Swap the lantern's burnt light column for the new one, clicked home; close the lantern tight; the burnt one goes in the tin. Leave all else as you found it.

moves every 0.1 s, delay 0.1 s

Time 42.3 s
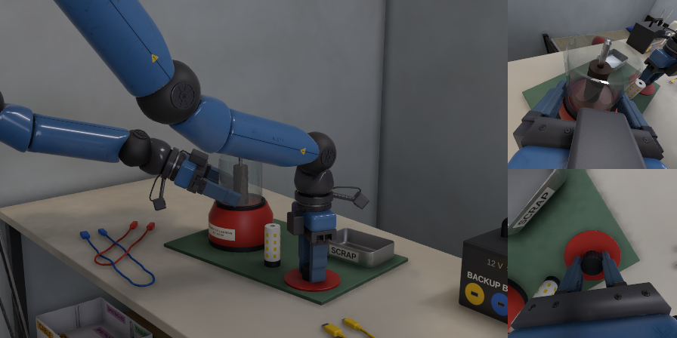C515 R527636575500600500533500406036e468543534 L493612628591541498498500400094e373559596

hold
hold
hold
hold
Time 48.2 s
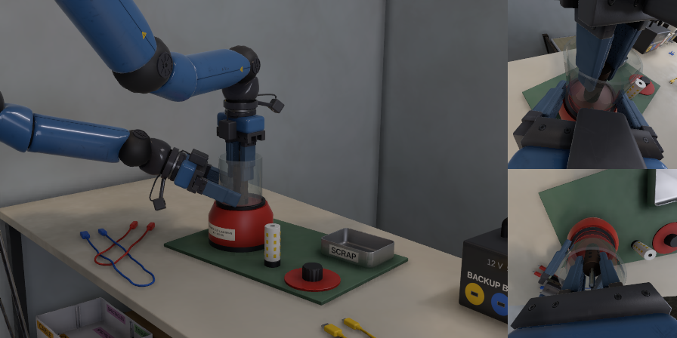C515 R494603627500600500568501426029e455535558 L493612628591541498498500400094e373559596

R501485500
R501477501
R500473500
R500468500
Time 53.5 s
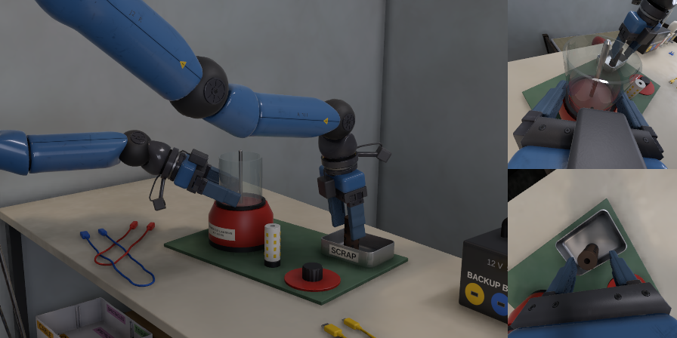C515 R547624602516598512540505408062e478544547 L493612628591541498498500400094e369574594

hold
hold
hold
hold
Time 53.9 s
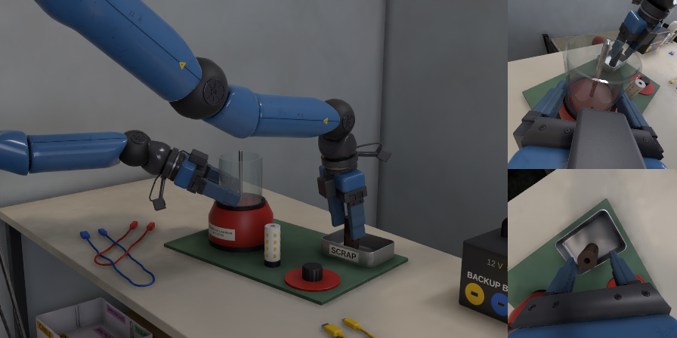C515 R547623602516598512540505408062e478544547 L493612628591541498498500400094e369574594

hold
hold
R500499501
R501494501e500494500 L498509499e501493501
R501490501e500487500 Le502487501
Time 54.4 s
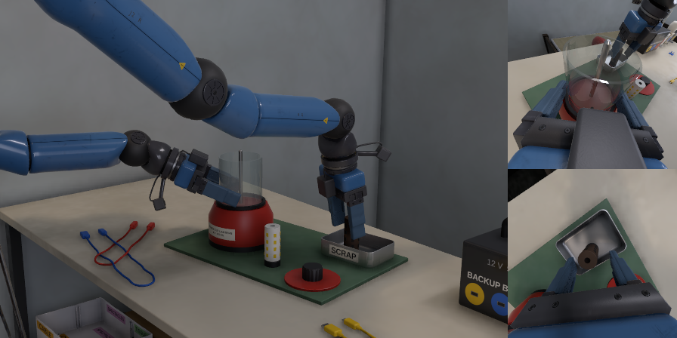C515 R547623602516598512540505408062e478544547 L493612628591541498498500400094e369574594

R501486500e500483500 Le504484502
R500485500e500483500 Le504482502
R501484501e500482500 Le505481502
R501484501e500482500 Le505482503
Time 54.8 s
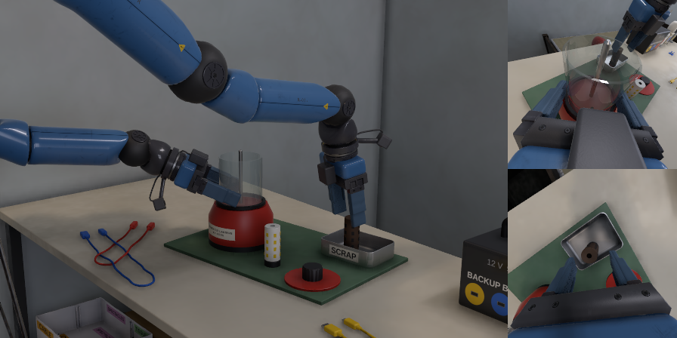C515 R547616602516598512540505408062e478538547 L493612628591541498498500400094e370568595

R500485500e500484500 Le505483503
R500488500e500487500 L498508500e505485502
R501491501e500490500 Le504489502
R501495501e500494500
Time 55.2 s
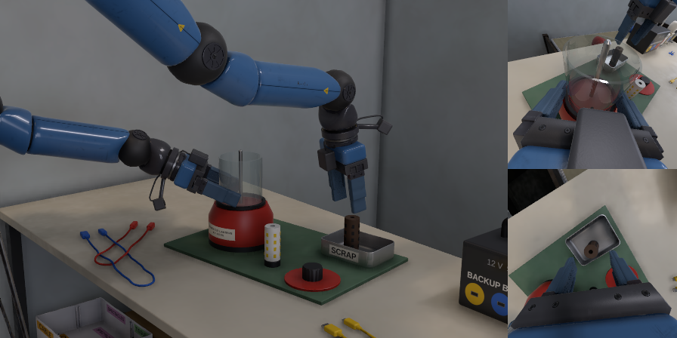C515 R547610602516598512540505408062e478530547 L493612628591541498498500400094e372560596

hold
hold
hold
hold
R491501499499499501500
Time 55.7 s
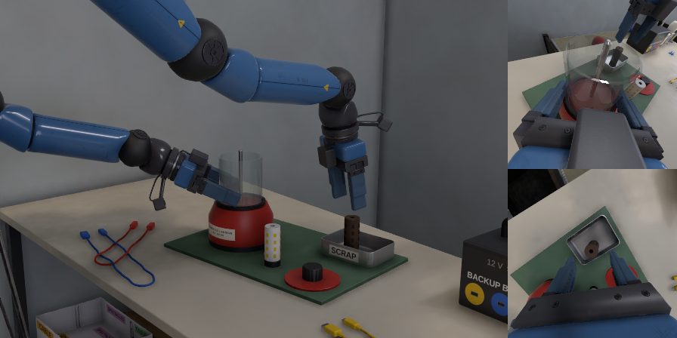C515 R547609602516598512540505408062e478529547 L493612628591541498498500400094e373559596

R480503496498498502497
R470504493496497503500 L498508499
R462505492495496505500
R458506491495495505500
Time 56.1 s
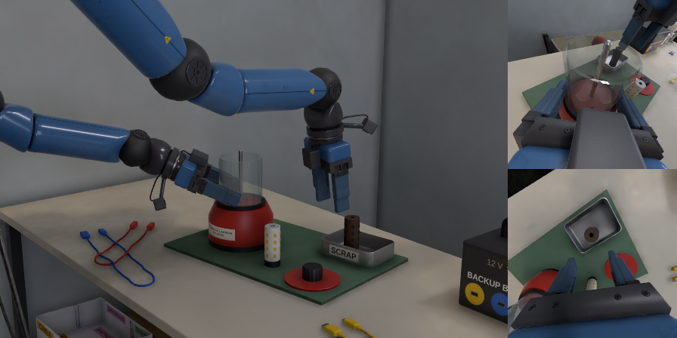C515 R536610600512599509543503410059e471536544 L493612628591541498498500400094e373559596

R458506491495495505500
R459505491496495506500
R462505492496496506497
R470505494496497504500
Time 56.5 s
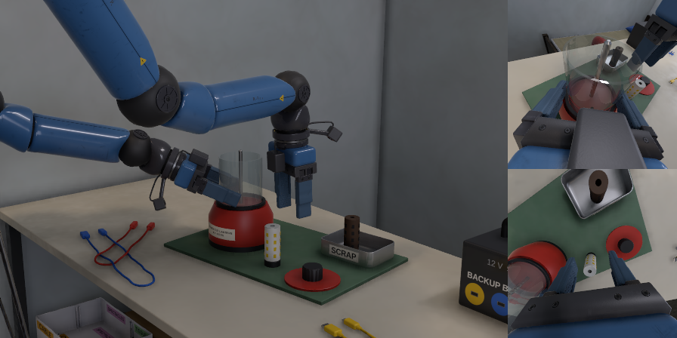C515 R519611596505600504549501413059e460545539 L493612628591541498498500400094e373559596

R480503496497498503500
R490502498499499502500
hold
hold
